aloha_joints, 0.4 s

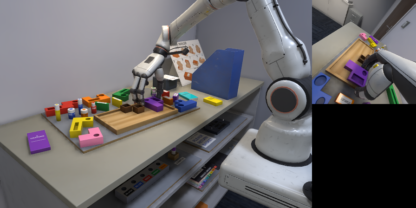R joints 18 27 95 16 81 -137, 599 -41 799, -2 -1 -100, 21 98 -1, 80, tips 22 15 177, 34 116 178, 9 117 178, -14 60 83, -31 58 75. Torso joints 359. Base. Camera 13 748 1158, 53 -76 -36, -81 -58 3
[0.313, 0.472, 1.659, 0.275, 1.421, -2.391, 0.59, 0.022, 0.015, 0.177, 0.034, 0.116, 0.178, 0.009, 0.117, 0.178, -0.014, 0.060, 0.083, -0.031, 0.058, 0.075, 0.359, 0.000, 0.000, 0.000]

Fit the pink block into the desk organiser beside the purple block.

[0.312, 0.460, 1.653, 0.264, 1.439, -2.385, 0.60, 0.021, 0.015, 0.177, 0.034, 0.117, 0.178, 0.009, 0.117, 0.178, -0.014, 0.058, 0.093, -0.030, 0.056, 0.084, 0.359, 0.000, 0.000, 0.000]
